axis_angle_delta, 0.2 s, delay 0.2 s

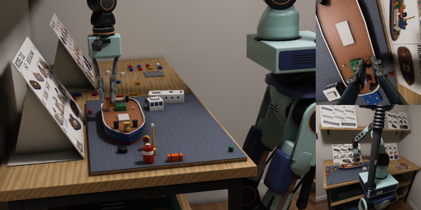R 584 58 913, 1 0 -100, 100 -3 1, 16. Base. Camera 646 1596 1321, -13 -95 -28, -99 15 -4

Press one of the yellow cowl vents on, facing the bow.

position: -0.1 0.0 -0.8; rotation: 0.36 0.93 0.02 0.5; gripper: 0.0
base: 0.0 0.0 0.0
